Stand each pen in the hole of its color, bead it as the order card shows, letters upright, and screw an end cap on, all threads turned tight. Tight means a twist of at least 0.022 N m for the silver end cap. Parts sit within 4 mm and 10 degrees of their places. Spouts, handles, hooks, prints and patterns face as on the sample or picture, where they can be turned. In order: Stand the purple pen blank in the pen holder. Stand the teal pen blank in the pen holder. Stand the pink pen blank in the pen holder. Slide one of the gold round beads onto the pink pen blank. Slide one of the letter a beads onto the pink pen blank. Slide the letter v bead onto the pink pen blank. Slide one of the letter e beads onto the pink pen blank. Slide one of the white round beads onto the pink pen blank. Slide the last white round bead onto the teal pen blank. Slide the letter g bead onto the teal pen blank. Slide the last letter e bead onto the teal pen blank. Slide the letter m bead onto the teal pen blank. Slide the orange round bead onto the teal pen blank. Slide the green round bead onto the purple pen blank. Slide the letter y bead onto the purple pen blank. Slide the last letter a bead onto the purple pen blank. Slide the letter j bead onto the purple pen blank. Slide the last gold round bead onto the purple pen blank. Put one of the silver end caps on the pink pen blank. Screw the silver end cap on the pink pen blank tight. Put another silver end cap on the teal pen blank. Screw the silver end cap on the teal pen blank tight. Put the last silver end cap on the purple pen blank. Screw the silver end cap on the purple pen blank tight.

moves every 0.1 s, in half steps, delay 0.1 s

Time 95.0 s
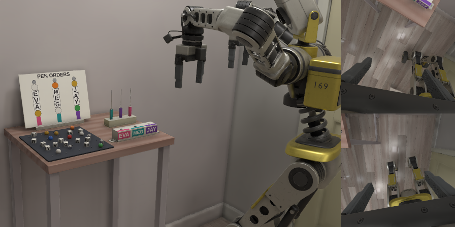C517 R569563635500600500559500581110e604518698 L518569565500600500559500581110e552517501

hold
B500500502
B500500508
B500500516
B500500525
L500500498 B500500533
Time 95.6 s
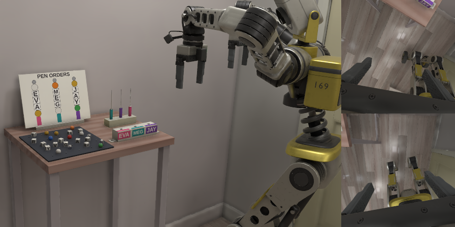C517 R568563634500600500557500582110e602518697 L519569563500600500557500582110e554517500

B500500541
B500500548
R500500498 B500500554
B500500560
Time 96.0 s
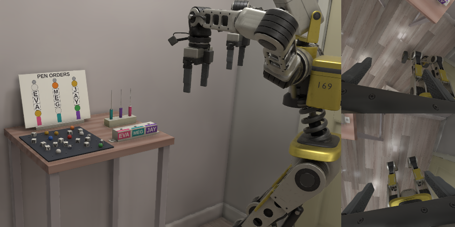C517 R564563627500600500547500588110e590518694 L523569550500600500547500588110e566517492

B500500566
L502500498 B500500571
B500500575
B500500579
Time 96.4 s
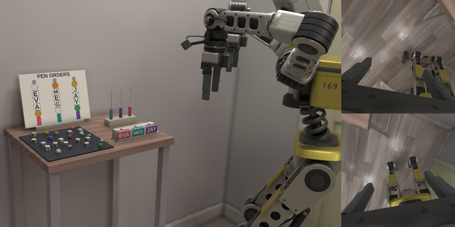C517 R559563614500600500529500596110e572518685 L534569531500600500529500596110e587517482

B500500582
B500500583
B500500584
B500500584
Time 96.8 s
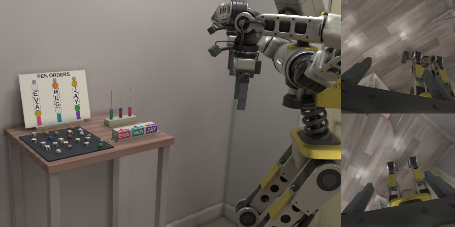C517 R557563597500600500505500600110e553518669 L553569511500600500506500600110e616517476

B500500583
B500500582
B500500580
B500500576
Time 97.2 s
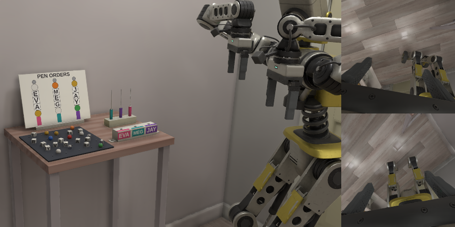C517 R560563578500600500478500597110e534518643 L580569494500600500478500597110e654517478

B500500572
B500500568
B500500563
B500500556
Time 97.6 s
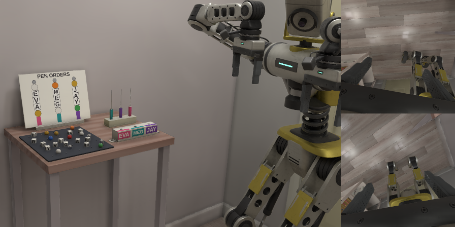C517 R564563566500600500460500591110e528518628 L600569487500600500460500592110e672517484

B500500550
B500500543
L497500499 B500500535
B500500527
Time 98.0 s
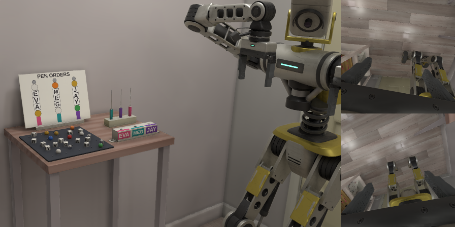C517 R570563557500600500446500584110e524518612 L617569484500600500446500584110e689517492

R498500501 B500500519
B500500511
L498500501 B501500504
B507500500
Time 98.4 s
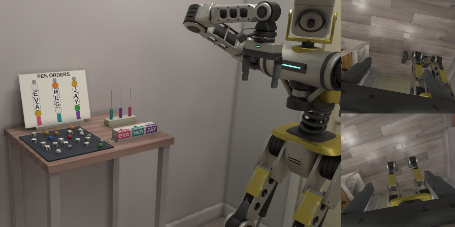C517 R572563553500600500441500581110e523518606 L624569483500600500441500581110e695517496

B517500499
B528500500
B538500500
B547500500
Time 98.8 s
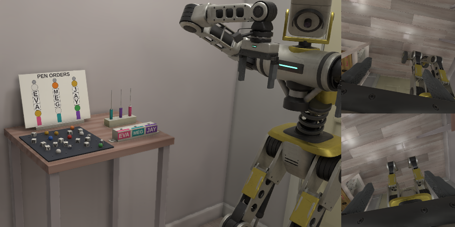C517 R567562550500600500441500581110e518518602 L619569480500600500441500581110e689517492

B554500500
B559500500
B564500500
B567500500
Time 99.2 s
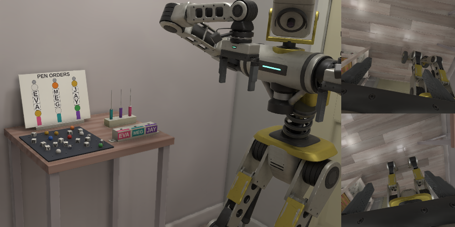C517 R546563534500600500441500581110e495518585 L598569464500600500441500581110e666517475

B569500500
B569500500
B567500500
B564500500
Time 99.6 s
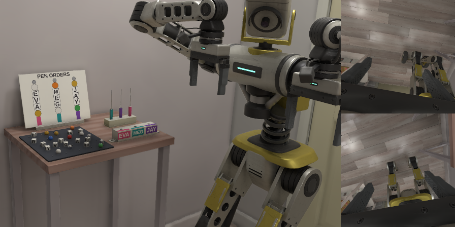C517 R525563519500600500441500581110e476518572 L576569449500600500441500581110e648517462

B559500500
B553500500
B545500500
B537500500
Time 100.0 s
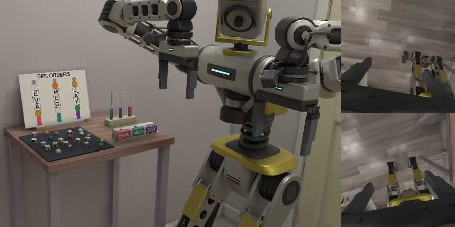C517 R502563502500600500441500581110e452518554 L553569432500600500441500581110e623517444

B528500500
B518500500
B508500499
B501500497
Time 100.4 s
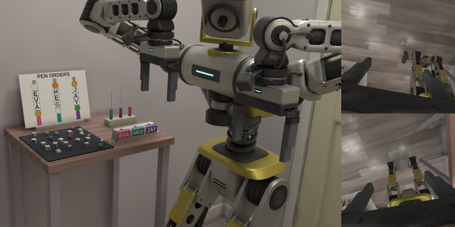C517 R494563496500600500441500581110e445518549 L545569426500600500441500581110e616517439

B499500491
B500500484
B500500477
R498500501 B500500470
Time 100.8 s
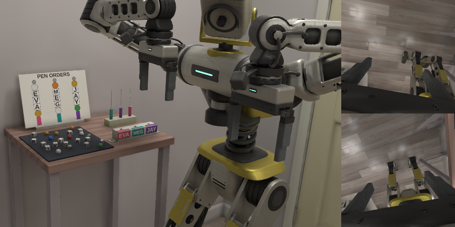C517 R493563498500600500443500582110e445518551 L542569426500600500443500582110e614517437

B500500463
B501500457
L498500501 B501500451
L498500501 B500500445
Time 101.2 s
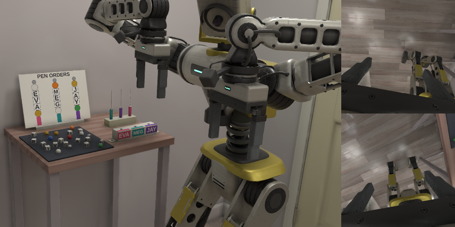C517 R488563504500600500452500588110e447518562 L530569428500600500452500588110e602517431

B500500440
B500500435
B500500431
R498500501 B500500427
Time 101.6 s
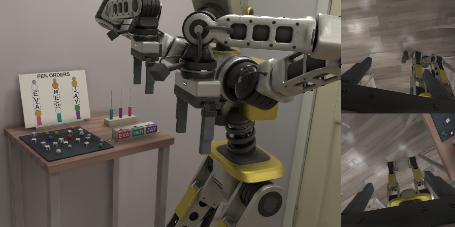C517 R483562515500600500468500595110e453518580 L511569433500600500468500595110e582517423

B500500424
L499500501 B500500421
B500500418
B500500416
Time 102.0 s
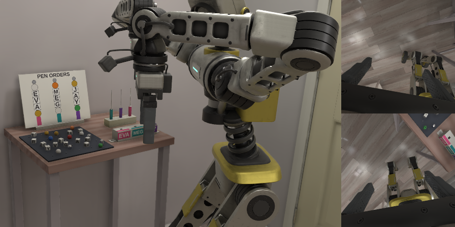C517 R479563530500600500490500600110e464518600 L488569444500600500491500600110e555516418

B500500415
B500500415
B500500415
B500500415
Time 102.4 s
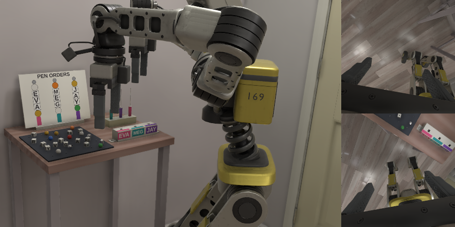C517 R479563548500600500516500599110e482518620 L465569462500600500516500599110e524516421

B500500416
B500500418
B500500420
B500500423
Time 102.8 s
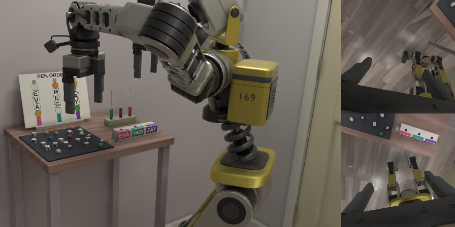C517 R483563565500600500540500592110e504518634 L449569485500600500540500592110e495516430

B500500427
B500500431
B500500435
B500500440
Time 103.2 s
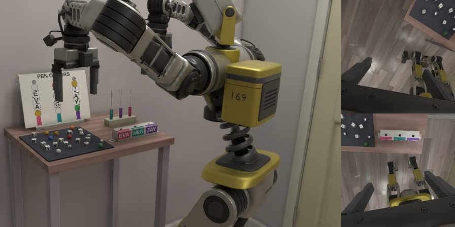C517 R490563579500600500559500581110e526518641 L439569509500600500559500581110e473516445

L500500498 B500500445
B500500451
R500500498 B500500457
B500500464
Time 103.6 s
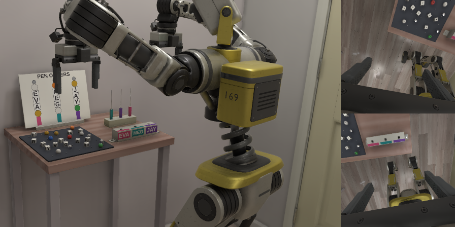C517 R498563588500600500572500570110e543518643 L436569527500600500572500570110e458517458

B500500470
B500500477
B500500483
L499500498 B500500490
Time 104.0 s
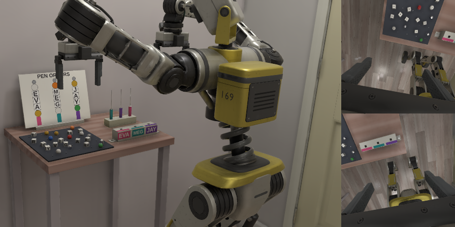C517 R503563592500600500578500563110e553518643 L435569538500600500578500563110e451517467

hold
hold
R520500517
R545500534
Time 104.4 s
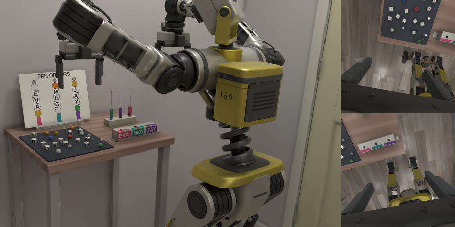C517 R503562593500600500579500561110e555518643 L435569539500600500579500561110e450517469

R567500552
R581500560
R586500565e607524532
R587500566e612524522
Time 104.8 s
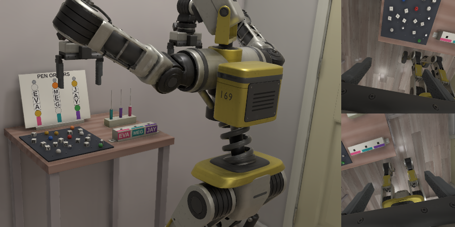C517 R516563603500600500579500561110e569522650 L435569539500600500579500561110e450517469

R587500566
R587500566
R587500566
R587500566
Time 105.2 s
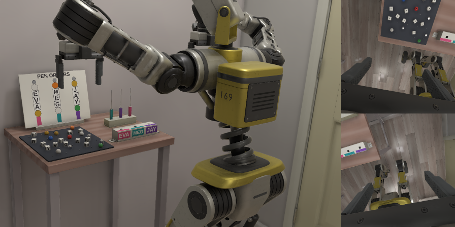C517 R535563617499600500579501561110e594528654 L435569539500600500579500561110e450517469

R587500566e610536475
R584500565
R570500553
R551500540
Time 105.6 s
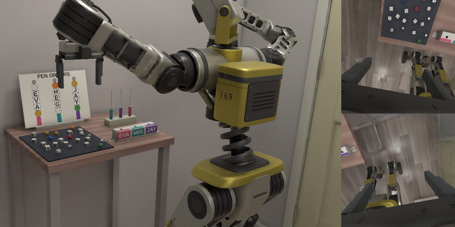C517 R553563631499600500579501561110e617537649 L435569539500600500579500561110e450517469

R526498523
hold
R501500502
hold
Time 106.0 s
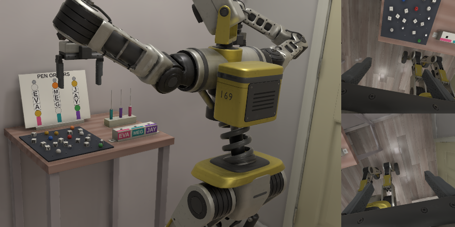C517 R560562636500600500579500561110e624540645 L435569539500600500579500561110e450517469

hold
hold
L499502503503498497500
L497504503505496496500
L495504504508494493500e491528490
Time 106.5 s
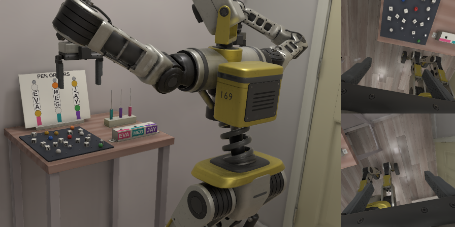C517 R560563636500600500579500561110e624540646 L435570540501600501579498562110e449517468

L496506506512492492500e487542487
L494510508513492489500e484548488
L495512512515492487500e482552491
L495514518516494484500e478558497
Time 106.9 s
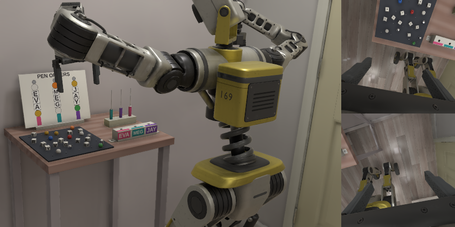C517 R560562636500600500579500561110e624540646 L434571541508599510575487565110e447525466

L498516526515494482500e473564502
L500518534515496482500e468570512
L505516542515498482500e465570522
L510514551513502481500e462564533
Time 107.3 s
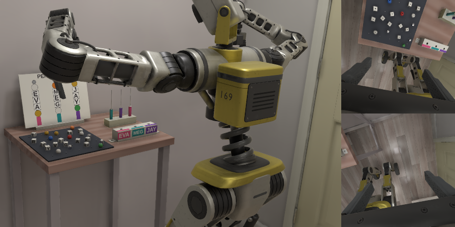C517 R560563636500600500579500561110e624540646 L433575547520595522569470566110e441538467

L515512560511506482500
Re499500498 L520508567510508484500e458554558
Re500500500 L525502572506512487500e459540568
L530496574503516491500e459526581
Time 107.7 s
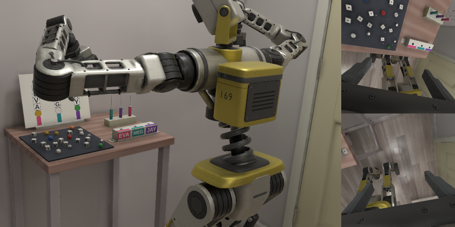C517 R560562636500600500579500561110e624540645 L437577560533590528567456560110e433552477

L535494575500518494500e463514586
L537490574497518499500e468498588
L540486571496518506500e473484593
L541482567493518511500e479474591
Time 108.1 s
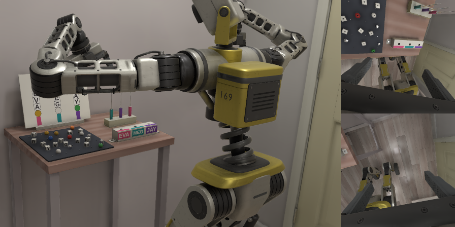C517 R560563636500600500579500561110e624540646 L445575576539589522573455551110e425555495

Re504498499 L539480561492516513500e489462590
L536480553491514518500e496452585
L534480546490512522500e503444573
L528480539490510522500e509442566
